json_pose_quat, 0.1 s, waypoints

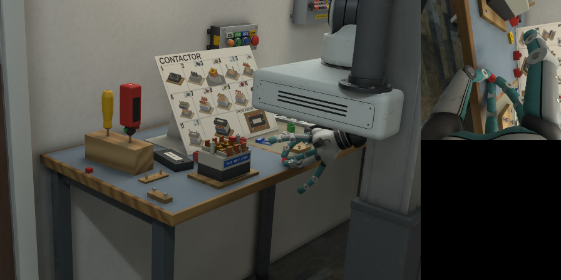R 342 -198 14, 77 40 -50, 56 -80 22, 15, tips 0 -14 145, 89 -29 145, 10 14 147, -7 13 146, -89 -29 145. Base. Camera -519 1077 548, 64 -71 -30, -73 -68 4
{"arm": {"position": [0.342, -0.198, 0.014], "rotation": [0.056, -0.807, -0.311, -0.498], "gripper": 0.015, "thumb": [0.000, -0.014, 0.145], "index": [0.089, -0.029, 0.145], "middle": [0.010, 0.014, 0.147], "ring": [-0.007, 0.013, 0.146], "little": [-0.089, -0.029, 0.145]}, "base": [0.000, 0.000, 0.000]}

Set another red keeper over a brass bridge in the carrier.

{"arm": {"position": [0.342, -0.199, 0.012], "rotation": [0.051, -0.807, -0.314, -0.497], "gripper": 0.018, "thumb": [0.000, -0.017, 0.146], "middle": [0.010, 0.014, 0.146], "ring": [-0.009, 0.015, 0.146], "little": [-0.090, -0.029, 0.145]}, "base": [0.000, 0.001, 0.000]}
